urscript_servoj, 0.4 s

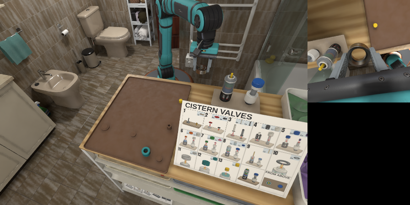R joints -6 6 76 0 98 -146, 702 71 241, 0 -1 -100, -46 -89 1, 50. Base. Camera 1304 -191 737, -67 2 -74, 15 98 -11
servoj([-0.1130, 0.1009, 1.3302, -0.0075, 1.7075, -2.5470])
rq_move(138)
set_base([0.000, 0.000, 0.0000])

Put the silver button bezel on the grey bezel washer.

servoj([-0.2682, 0.1765, 1.2371, 0.0027, 1.7294, -2.6763])
rq_move(163)
